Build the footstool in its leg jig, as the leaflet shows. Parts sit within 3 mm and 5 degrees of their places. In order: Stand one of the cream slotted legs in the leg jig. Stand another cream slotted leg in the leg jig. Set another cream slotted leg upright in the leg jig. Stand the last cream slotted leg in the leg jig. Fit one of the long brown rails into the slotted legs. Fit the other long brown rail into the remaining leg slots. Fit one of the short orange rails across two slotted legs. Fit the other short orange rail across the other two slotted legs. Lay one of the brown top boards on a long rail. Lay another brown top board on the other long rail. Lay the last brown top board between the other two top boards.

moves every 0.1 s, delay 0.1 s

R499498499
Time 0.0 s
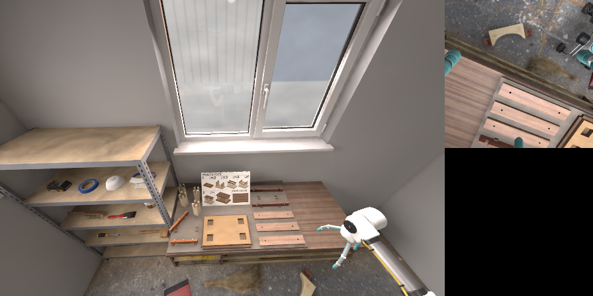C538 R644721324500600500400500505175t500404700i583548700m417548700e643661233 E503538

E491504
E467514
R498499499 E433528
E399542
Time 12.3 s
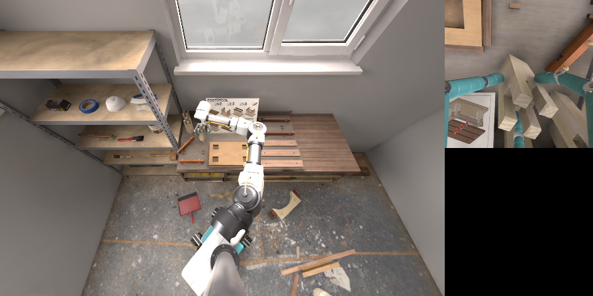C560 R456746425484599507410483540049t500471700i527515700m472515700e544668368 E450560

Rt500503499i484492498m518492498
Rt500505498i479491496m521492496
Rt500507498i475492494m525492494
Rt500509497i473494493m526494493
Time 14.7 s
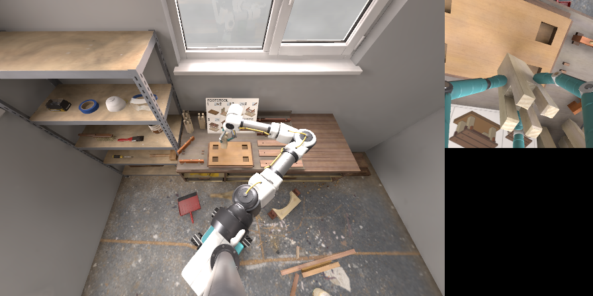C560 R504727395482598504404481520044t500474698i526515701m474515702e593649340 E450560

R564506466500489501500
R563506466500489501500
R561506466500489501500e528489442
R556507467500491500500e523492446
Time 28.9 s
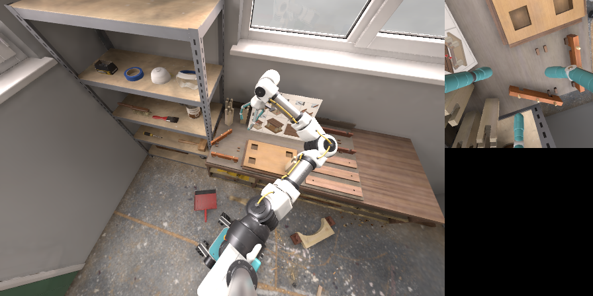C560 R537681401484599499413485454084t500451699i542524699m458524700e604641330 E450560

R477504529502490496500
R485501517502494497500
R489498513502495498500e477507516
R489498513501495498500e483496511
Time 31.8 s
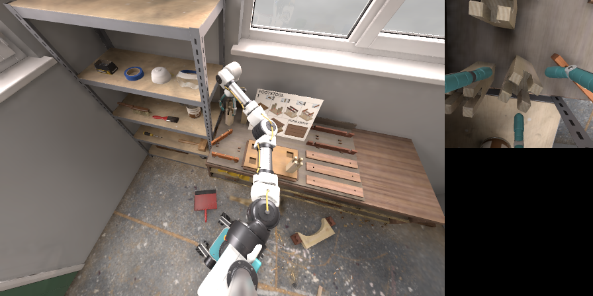C561 R511698439500600500441500419084t500451699i542524699m458524700e550651358 E450560

R501526497
R501516497
hold
hold
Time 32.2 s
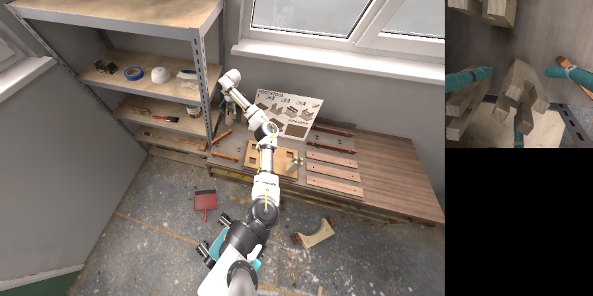C561 R511707438500600500441500419084t500451699i542524699m458524700e554655358 E450560

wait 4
R501498497
hold
hold
R500498497
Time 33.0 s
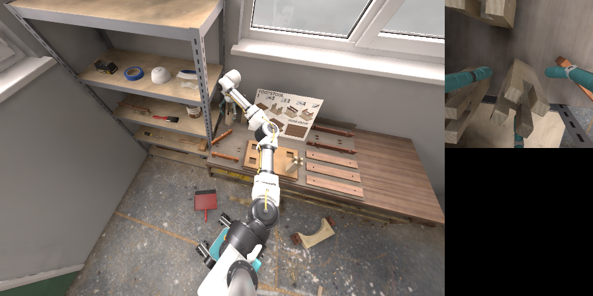C561 R511707438500600500441500419084t500451699i542524699m458524700e554655358 E450560

hold
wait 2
Rt500519500i483490500m518489500
hold
Rt500518500i483490500m516491500
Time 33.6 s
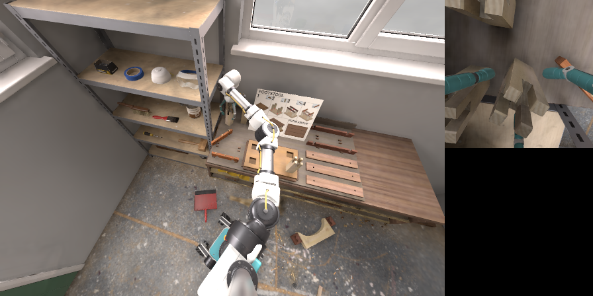C561 R511707438500600500441500419064t500461699i534519700m467519700e554656358 E450560

Ri490494500m508496499
Ri484492499m510496499
Rt500503500i482492498m514495497
Rt500505500m518494496
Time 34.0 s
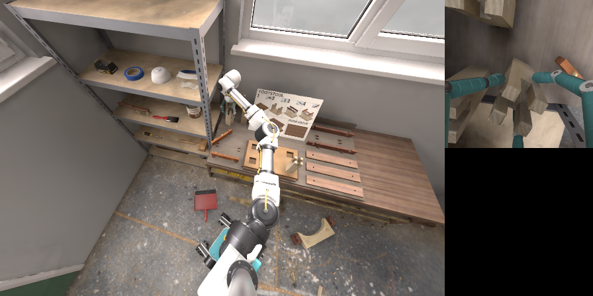C561 R511707438500600500441500419046t500471700i525513701m472514701e554655358 E450560

Rt500508499m522494494
Rt500510499m526495494
Rt500511498m528495493
hold
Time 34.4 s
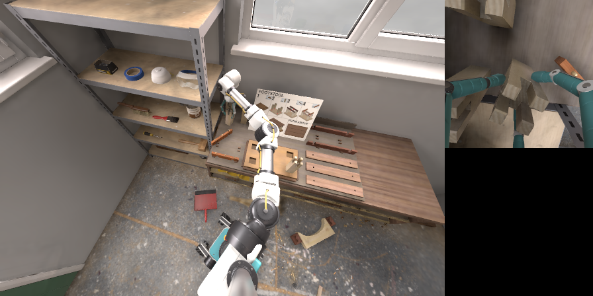C560 R511707438500600500441500419045t500473700i527512702m475516700e554655358 E450560

hold
R501491498
R502481496
R507468491
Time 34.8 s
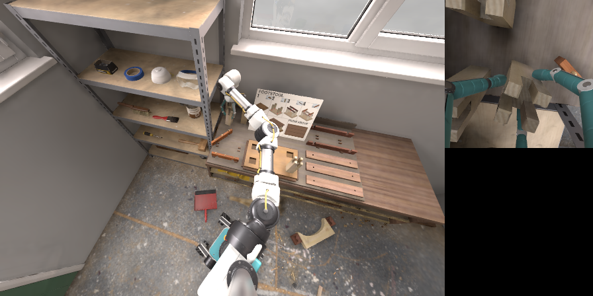C561 R511706438500600500441500419045t500474700i529512703m478519700e554655358 E450560

R513458484e511487497
R521455472500499500500e527488493
R527457460500497499500
R529466448500495499500
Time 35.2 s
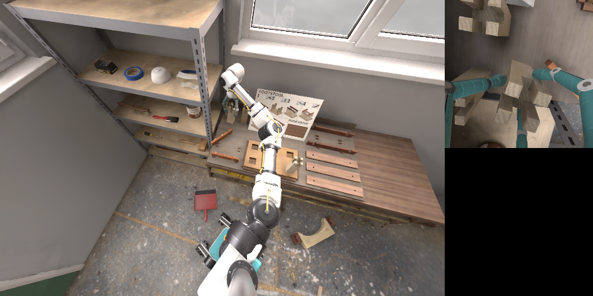C561 R515694433500600500441500419045t500474700i530511703m478519700e558652357 E450560

R529476440499494499500
R528487435499494499500e560501475
R526495432498494499500e558502471
R525501430498494499500
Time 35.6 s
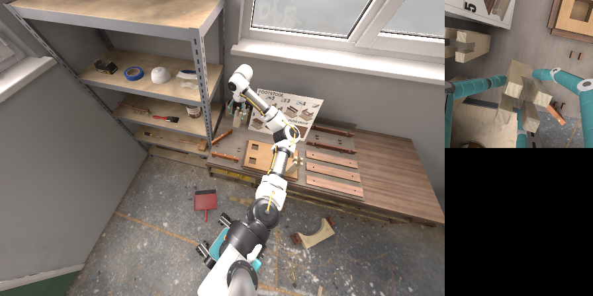C561 R525688415502600501446501416045t500474700i530511703m478519700e576652351 E450560

R523505429498494499500
R523506430498494499500
R523507430498494499500
R523507430498494499500e543506463
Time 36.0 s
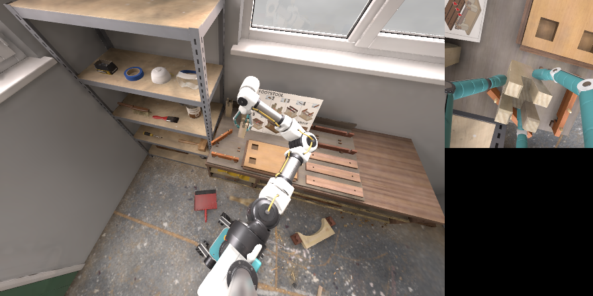C560 R532689394503600500452502412045t500474700i530511703m478519700e594652341 E450560

R523507430498494499500e541507461
R523507431498494500500e540501457
R524506432498494500500e540491452
R523505437498494499500e538480449
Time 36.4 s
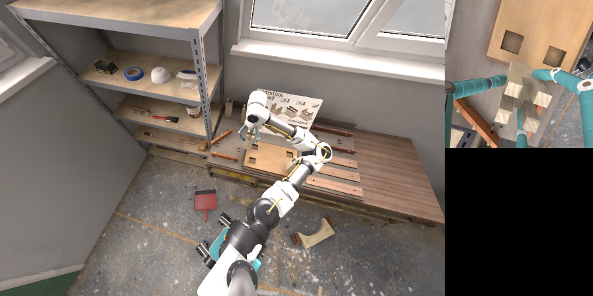C560 R540692373504600500458501409045t500474700i530511703m478519700e607654329 E450560

R520505444498495499500e532476451
R515508458e524475458
R510510472499498500500e517478467
R506508485e510484479
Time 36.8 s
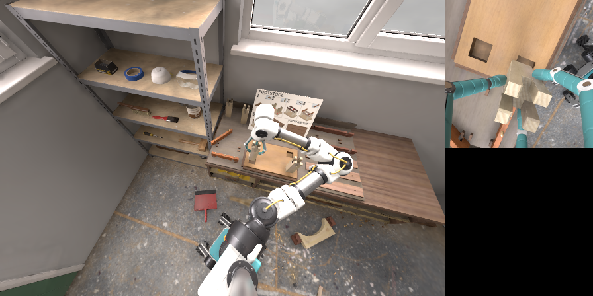C560 R546695356505600498463500407045t500474700i530511703m478519700e618648314 E450560

R502504492
hold
hold
hold
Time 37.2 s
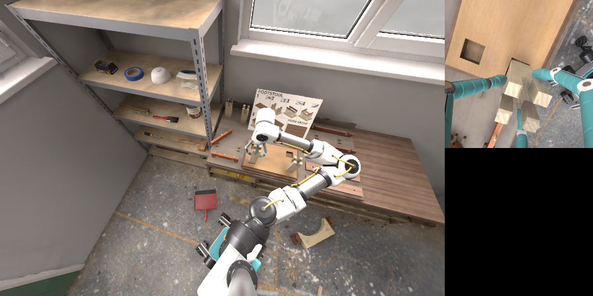C560 R547697354504600498463500407045t500474700i530511703m478519700e621644309 E450560

hold
R500500500499502499500
R500502502498504498500e498491502
R500505502
R499508501e500487497
R500509499
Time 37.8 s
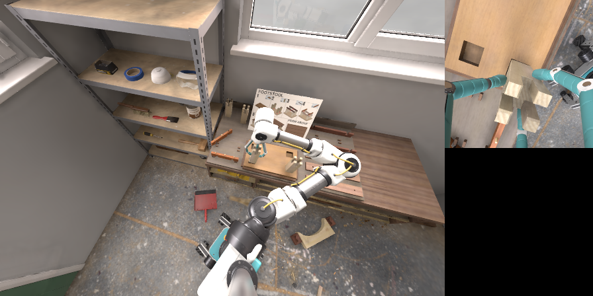C560 R547698355506600496461499408045t500474700i530511703m478519700e620642310 E450560

R500510498
R500510498
R500511499
R500512498
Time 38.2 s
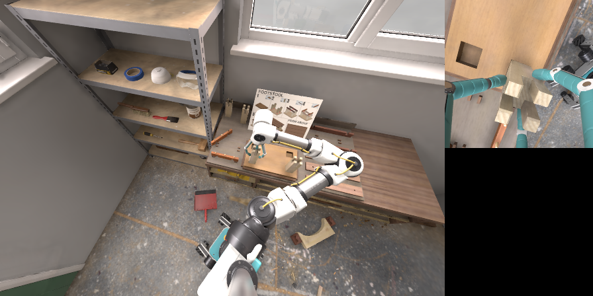C560 R547701355506600496460499408045t500474700i530511703m478519700e620640309 E450560

R500511498
R500507498
hold
hold
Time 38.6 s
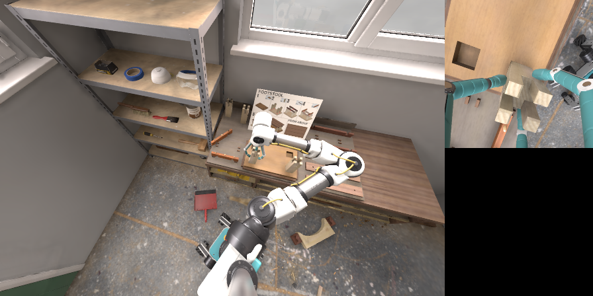C560 R547705355506600496460499408044t500475700i530512703m478519700e620639308 E450560

hold
Rt500481500i515509500m482511500
Ri519511500m481511501
Rt500480501i520512500m479512501
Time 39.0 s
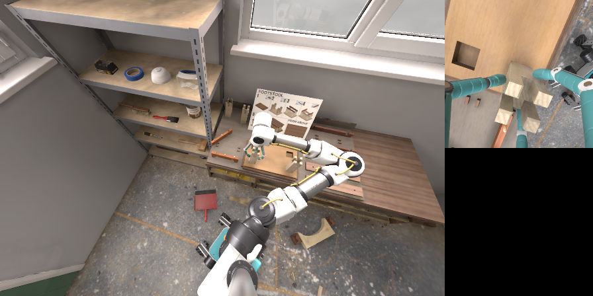C560 R547706355506600496460499408058t500466700i534515703m473522700e620639308 E450560

R500499499t500489499i508506498m486505499
Rt500497500i495501498m497497499
Rt500502499i491499498m502494499
Rt500504500
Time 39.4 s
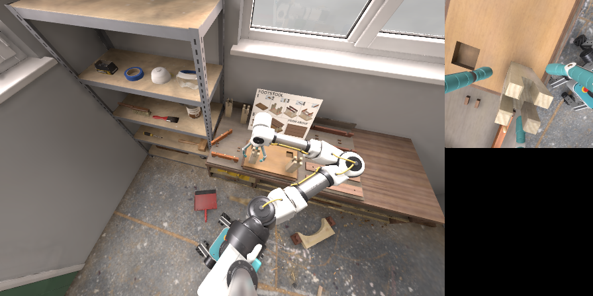C560 R547706355506600496460499408088t500452700i544523701m456528700e620639308 E450560

Ri496499499m503497500
hold
Ri499500499m501499500
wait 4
R499499499
hold
hold
hold
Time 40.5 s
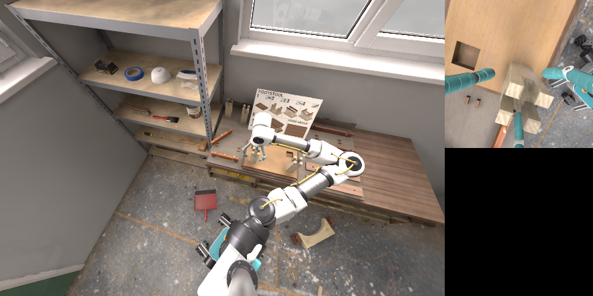C560 R547706355506600496460499408078t500455700i539522699m459524700e620639308 E450560

hold
R500488499t500505500i496498500m504497500
R500476499
R500460499t500505500i496498500m504497500e498488499
R501450500501500500500t500503500i497498500m504497500e496474496
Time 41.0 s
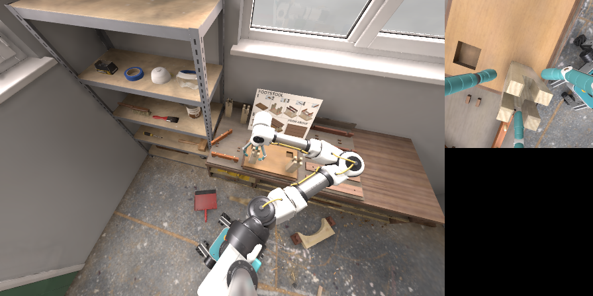C560 R547703355506600496460499408071t500459700i536521699m462522700e620639309 E450560

R501447509502499500500t500505499i494497499m506497499e492465498
R500451521t500514497i483490496m517490496e488462502
R499461538503498500500t500502500i497498500m503498500e482461509
R498471553503497500500t500495501i505503501m496502501e478468517
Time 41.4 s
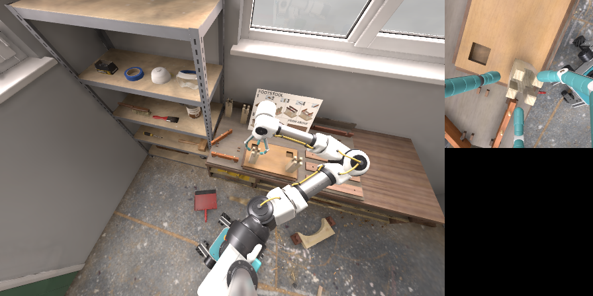C560 R547688358506600498461500408054t500466698i528516698m471517699e618631309 E450560

R497481562504497500500
R496490566505497500500e475494534
R494497568505497499500m499501500e474500537
R493501569505497499500e473508539
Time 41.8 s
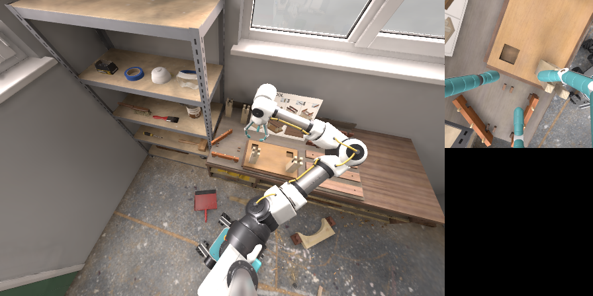C560 R547681376506600501463503407063t500462699i533519699m467519699e611623316 E450560

R492503568505497499500e471510540
R491505568505496499500e469512539
R492504564505497499500e469513536
R492503560505497500500e469512533
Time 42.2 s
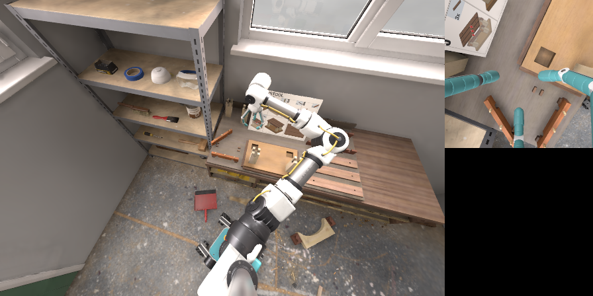C560 R544682398507600505467507406063t500462699i533519699m467519699e601625328 E450560

R493502557505498500500e468502528
R495501557505498500500e463486523
R495499557505497499500
R494499557505497499500
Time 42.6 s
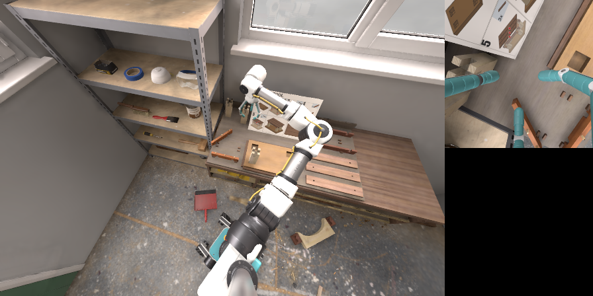C560 R541683418507599509469511405063t500462699i533519699m467519699e591625337 E450560

R494499555505497499500
R495502548504497500500
R497502537504498500500
R498502522
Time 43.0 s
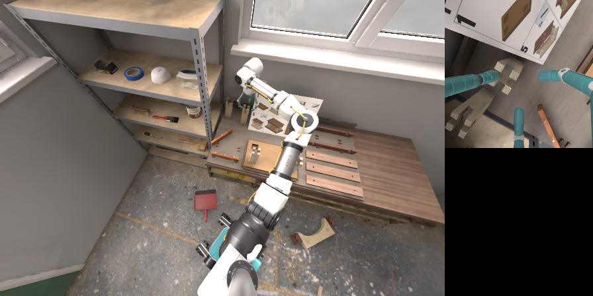C560 R540683436508599513473515405063t500462699i533519699m467519699e576618343 E450560

hold
hold
hold
hold
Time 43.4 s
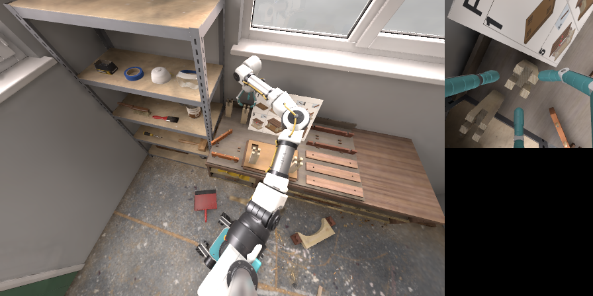C561 R539684443508598516474517405063t500462699i533519699m467519699e570618345 E450560

hold
hold
R501498497
R502498496
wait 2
